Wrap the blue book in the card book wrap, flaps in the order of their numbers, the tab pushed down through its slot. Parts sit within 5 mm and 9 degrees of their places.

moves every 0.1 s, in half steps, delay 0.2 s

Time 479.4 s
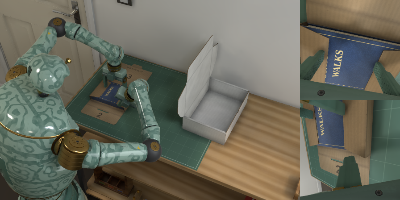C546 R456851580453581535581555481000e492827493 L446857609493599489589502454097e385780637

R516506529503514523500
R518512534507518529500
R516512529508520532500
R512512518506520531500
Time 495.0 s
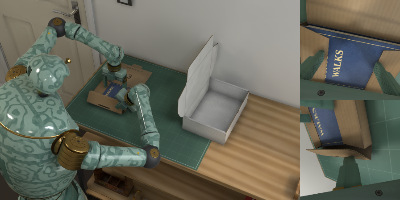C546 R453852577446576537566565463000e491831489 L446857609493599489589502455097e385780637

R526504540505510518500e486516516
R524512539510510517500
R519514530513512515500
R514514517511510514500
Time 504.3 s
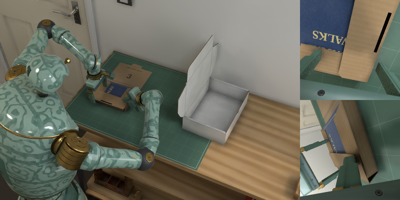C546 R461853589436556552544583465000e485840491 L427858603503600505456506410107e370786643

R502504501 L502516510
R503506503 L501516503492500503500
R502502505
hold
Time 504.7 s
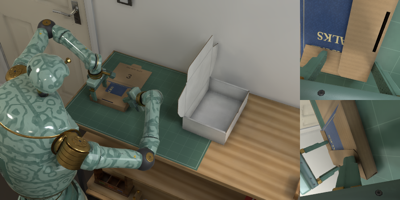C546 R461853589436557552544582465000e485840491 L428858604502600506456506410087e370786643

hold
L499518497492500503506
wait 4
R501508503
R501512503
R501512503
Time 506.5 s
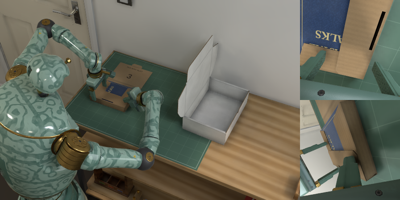C546 R461854589435556552544583465000e485840492 L428855604501600503457504410092e369785643

L536492547500464496500
L538500547500462496500
L538502547500462496500
L537502549502462496500
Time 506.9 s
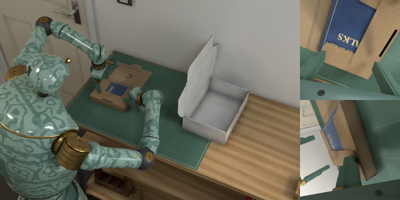C546 R461854589436556552544583465000e485840492 L433849611503600503477504403092e369782643

L537502549502464496500
L538500547500464496500
L538500547500462496500
L538502547502462496500
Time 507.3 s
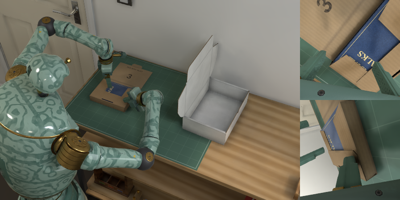C546 R461854589435556552544583465000e485840492 L442850621504600505505504400092e372782642

L538502547502464496500
L537502549502464495500
L537502549502462495500
L536502547500464496500
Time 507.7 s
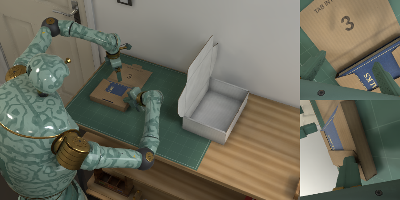C546 R461854589435556552544583465000e485840492 L450850631505600506533504406092e377782641

L536502547500464496500
L537500549502464496500
L537500549502462496500
L538502547502462495500
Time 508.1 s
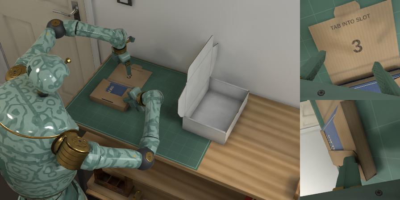C546 R461854589435556552544583465000e485840492 L458850642506599508558503419092e383783639

L538502547502464495500
L536506547500464496500
L534524546500466496500
L533540543502470496500
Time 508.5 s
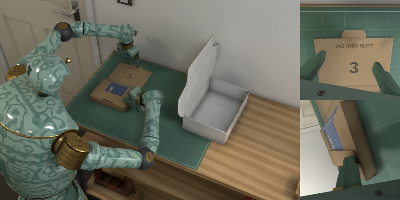C546 R461854589435556552544583465000e485840492 L466850652506599511579502438092e392785634

L522550529
L509548515503496499500
L502530505
L502510501
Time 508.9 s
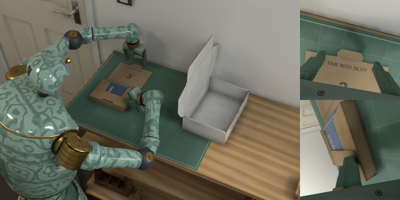C546 R461854589435556552544583465000e484840492 L472858660506599512590500456092e402793628

L502502501500500500500
hold
hold
L502508501500500500480
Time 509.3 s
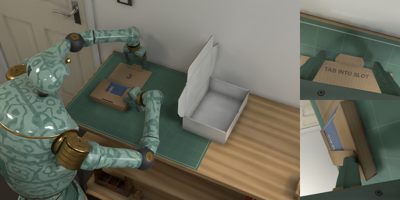C546 R461854589435556552544583465000e484840492 L473861661506599513590500456092e403795628

L503514503
L501516503498502499500
L501516503
hold
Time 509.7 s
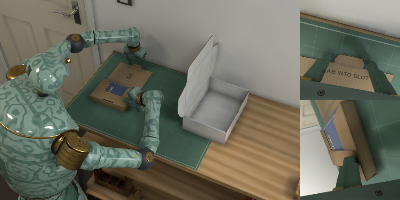C546 R461854590435556552544583465000e484840492 L473863661506599513590500456072e404796627

L502508501
hold
hold
L502506501500500500497
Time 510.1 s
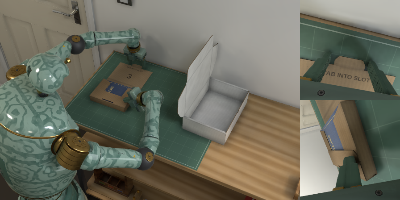C546 R461854589436556552544583465000e484840492 L473864661506599512590500456072e404797627

L502504501
L502504501499500497497
hold
L503504499501500498497
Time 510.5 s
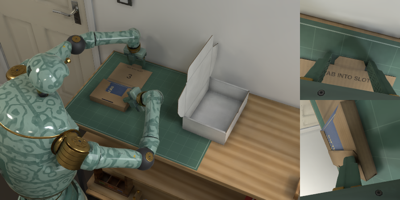C546 R461854590435556552544583465000e484840492 L473864661505599513590501456067e404797626

hold
L503504499498500499497
hold
L503504499498500499497
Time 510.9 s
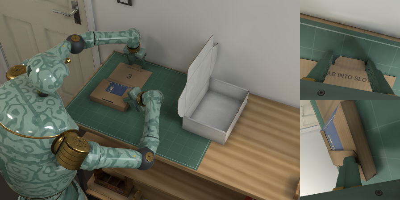C546 R461854590435556552544583465000e484840492 L473864661506599513590501456063e404797627

hold
L503504499499500497497
hold
L503504499498500499497
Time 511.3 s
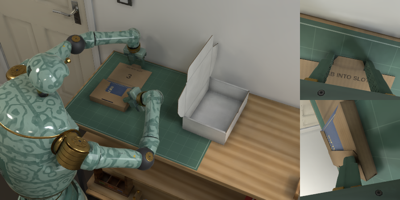C546 R461854590435556552544583465000e484840492 L473864661506599513590501456060e404797627

L503504499498500499497
L503504499500500500497
L503504499501500498497
hold
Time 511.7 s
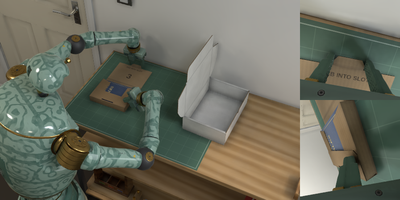C546 R461854590435556552544583465000e484840492 L473864661506599512590500456059e404797627

L503504499498500499500
L503504499498500499497
hold
hold
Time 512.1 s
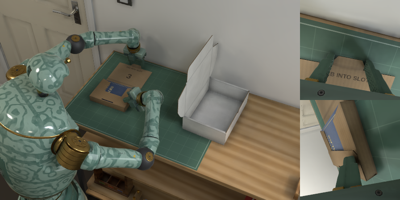C546 R461854590435556552544583465000e484840492 L473864661506599513590501456059e404797627

L500500500
L500494500e496488505
L499488497498498499500
L499482497
L499476497
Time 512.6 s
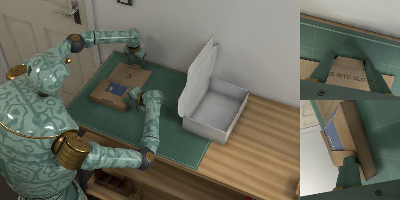C546 R461854590435556552544583465000e485840492 L473863661506599513590500456059e403796627

L500468496
L499466493
L498462490
L495454487
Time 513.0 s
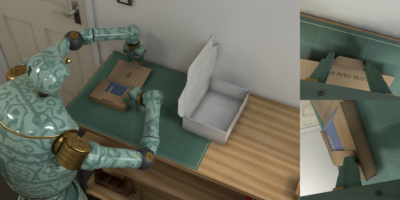C546 R461854590435556552544583465000e485840492 L472858661506599513590500457059e402793628

L491446481
L488438473
L483434464e470446509
L477432453
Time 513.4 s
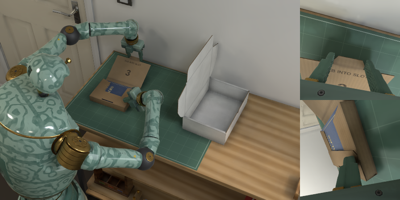C546 R461854590435556552544583465000e485840492 L471847658506599513590500457060e399786630

L473430442
L469436432497500501500
L464442423495502502500
L459454414
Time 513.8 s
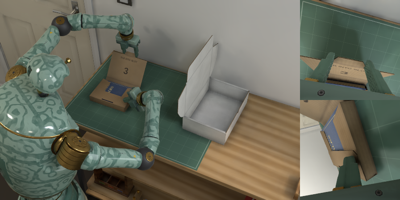C546 R461854590435556552544583465000e485840492 L465831647506599513590500457060e391774632

L457464409
L456480406
L457492409
L472500444
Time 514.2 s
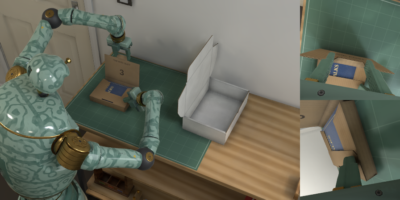C546 R461854590435556552544583465000e485840492 L456822628506599512590500457059e382764632

L490500483
L500500500497500503500
hold
hold
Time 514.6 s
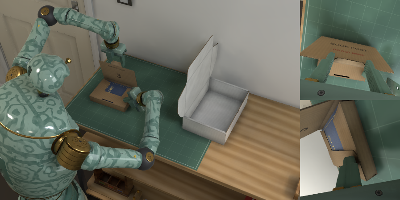C546 R461854590435556552544583465000e485840492 L451822618506599511590500456059e379760632

L522502545497500501525
L541506586
L549514602497500503500
L549520601
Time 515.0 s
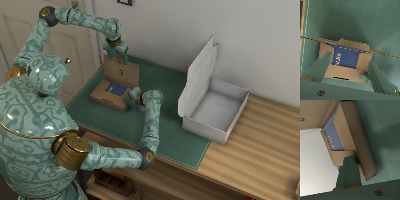C546 R461854590435556552544583465000e485840492 L454822624505599510590500456084e380761632

L548534598498500499500
L544548594
L541566586
L535578570
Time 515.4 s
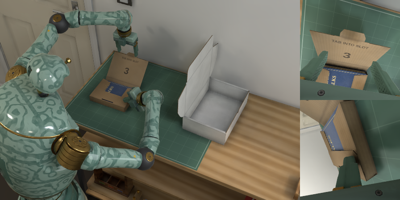C546 R461854590435556552544583465000e485840492 L465827645504600507590500456084e389770632

L519578541
L504564511e507526503
L492524483502500501500
L483486464499500502500
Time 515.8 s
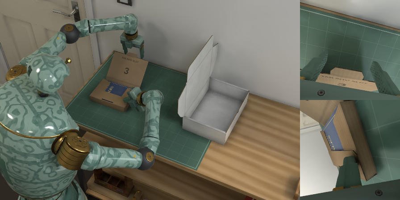C546 R461854590435556552544583465000e485840492 L470843656504600507590499456084e399783629

L474460445497500501500
L465452430494500504500
L461456419491500505500
L459464414491500505500
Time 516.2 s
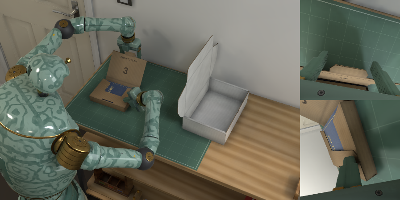C546 R461854590435556552544583465000e484840492 L466838647504600506590500456084e394779632

L456474411491500505500
L455482408489500504500e469466501
L453494403481500509500e476476500
L452506400470500513500e483492503
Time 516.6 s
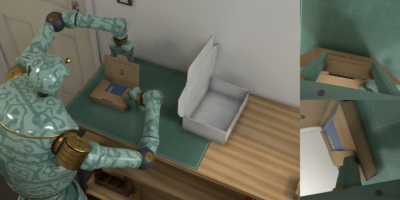C546 R461854590435556552544583465000e484840492 L456830628500600501590500457084e385769634

L457524409468500514500
L464540418468500514500
L470556434467500516500
L478562451467500516500
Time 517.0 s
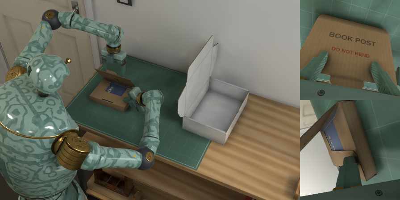C546 R461854590435556552544583465000e485840492 L446833608492598482590500457084e381767634

L486558468470500513500
L493548482476500509500
L497530492487500505500
L499514497
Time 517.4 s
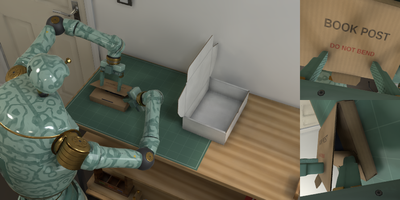C546 R461854590435556552544583465000e485840492 L442845598481590461590500457084e384777637

L499512497
hold
L501510498498500499500
hold
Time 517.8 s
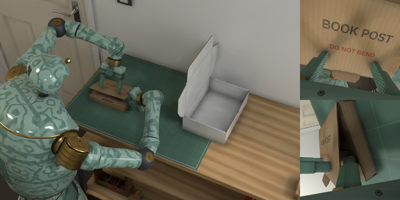C546 R461854590435556552544583465000e484840492 L441847597479588458590500457084e385780637

hold
L489490475499500497460
R500512500 L479474458498506495460
R502514501 L482478461491540481460
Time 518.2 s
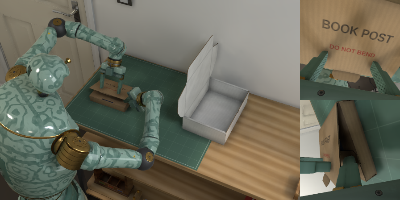C546 R461854590435556552544583466000e484840492 L441847597479588458590501457084e385780637

L497490488483574464470
L502498501479588458500
L499500502480592456500
L500500500480592456500
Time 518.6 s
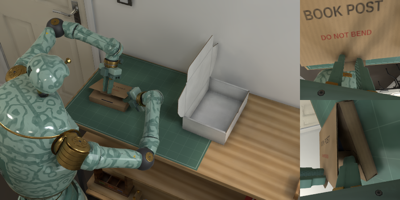C546 R461854590435556552544583466000e484840492 L439843591480588457567481428022e383781638

L500502500480592456500
L501502503480590456500
L500502500483586460500
L501504498497554472500
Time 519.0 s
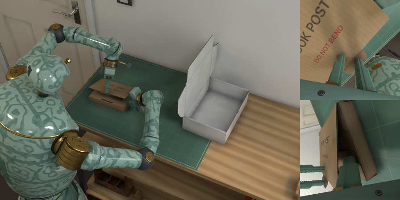C546 R461854590435556552544583466000e485840492 L439843591480588458497456410022e382790640

L499508497511520485500
L499508497523502488500
L499510497530500487500
L499512497532500486500
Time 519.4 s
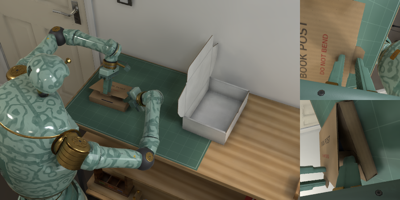C546 R461854590435556552544583466000e485840492 L439844591483592465460461417022e382795640

L499512497532500486500
L498510499533500489500
L498510499536500492500
L500510500537498495500
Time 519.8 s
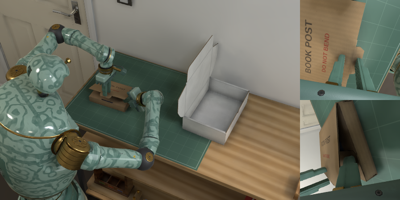C546 R461854590435556552544583466000e484840492 L438845591494599489457488411022e383791640

L500510500537498495500
L499510502538498493500
L499508502538498493500
L499508502536496494500
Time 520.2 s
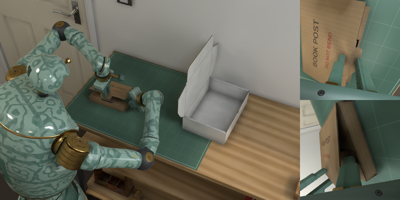C546 R461854590435556552544583466000e484840492 L438846591500598517457516411022e389784636

L501508503536496494500
L501508503536496492500
L501508503535494491500
L501506503521496496500
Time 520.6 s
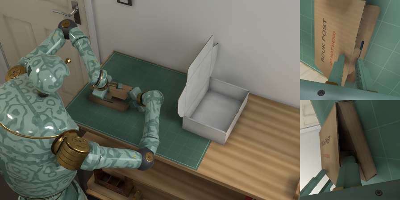C546 R461854590435555552544583466000e484840492 L438847591506589544461543419022e399775627

hold
hold
L499504502497500501490
L499502502497498501490
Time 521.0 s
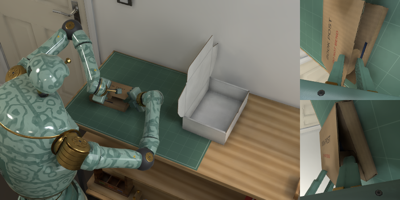C546 R461854590435555552543583466000e484840492 L439847591508582556463555425023e406770619

L499496502497498501493
L500486504
L501480507
L502478510
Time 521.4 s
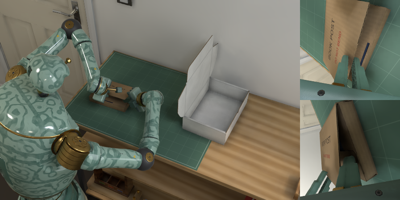C546 R461854590435555552543583466000e484840492 L439845592508582556464555425009e405770619

L501486507499500502500
hold
L499500502
hold
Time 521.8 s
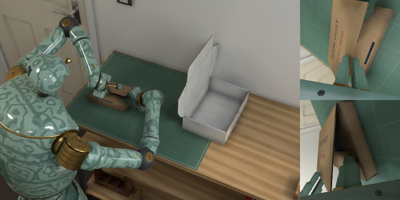C546 R461854590435556552544583465000e484840492 L440842593508583556464555424008e403767620

hold
hold
R500500500500500500500 L500500500500500500500
hold
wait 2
